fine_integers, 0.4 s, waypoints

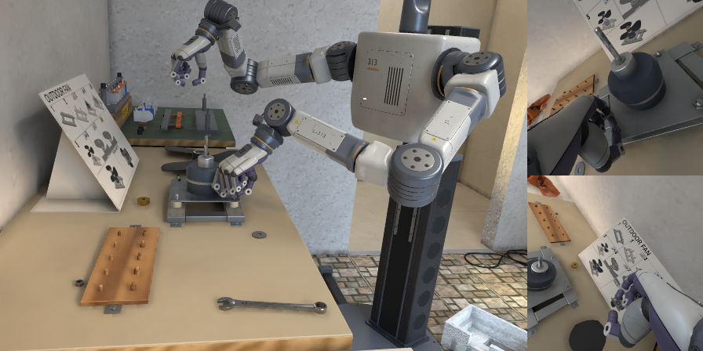R 546 -314 258, 0 0 -100, 100 5 0, 10, tips 17 29 107, 17 65 108, 6 44 74, -10 40 66, -21 39 60. L 557 -33 34, 0 0 -100, -98 20 0, 3, tips 18 -34 106, 19 -58 108, 6 -45 63, -10 -43 55, -22 -41 50. Base. Camera 1068 815 414, -55 -78 -31, -83 56 6
54554,-31427,25777,-21698,-22708,16,1036,1738,2901,10663,1748,6510,10822,610,4363,7375,-988,3989,6618,-2096,3941,5982,55671,-3295,3417,19875,-24269,5,250,1820,-3393,10591,1937,-5819,10768,635,-4467,6288,-1037,-4338,5546,-2197,-4149,5045,0,0,0

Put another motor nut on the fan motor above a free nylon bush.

54491,-31388,25730,-21698,-22707,18,1110,1745,2893,10664,1746,6489,10819,574,4396,7309,-994,3978,6616,-2063,3946,5989,55616,-3017,3417,19875,-24270,6,803,1717,-3108,10586,1858,-6293,10762,635,-4367,6688,-1037,-4138,5946,-2097,-3949,5245,-8,-6,2
